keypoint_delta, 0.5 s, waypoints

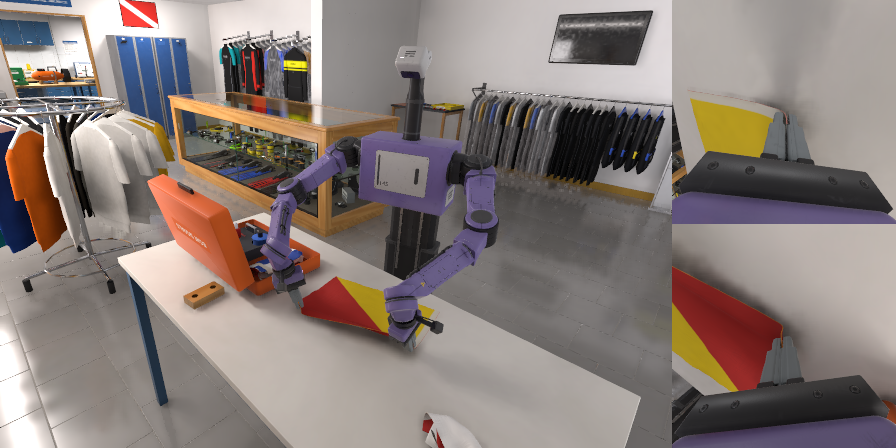R -104 740 1011, 31 95 5, -93 31 -18, 2. L 222 740 827, 25 93 28, -61 37 -70, 6. Base. Camera 776, 1 41 91, 100 -2 0

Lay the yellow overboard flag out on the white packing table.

R497504499496502500504500501 L499504498504499505496503496 B500500500
